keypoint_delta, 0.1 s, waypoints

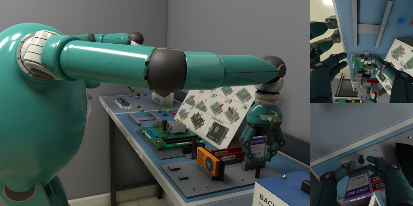R 294 299 662, 0 100 -1, -100 0 -1, 25, tips 0 -22 145, 12 20 147, -12 21 146. L -57 210 1188, 13 93 -36, 94 0 35, 68, tips 0 43 145, 12 -42 147, -12 -42 147. Base. Camera 1223, 0 23 97, 100 -2 0

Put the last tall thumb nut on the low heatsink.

R502525502506499503497500502t500500500i500500500m500500500 L500500500505500501496500498t500500500i500499500m500499500 B500500500
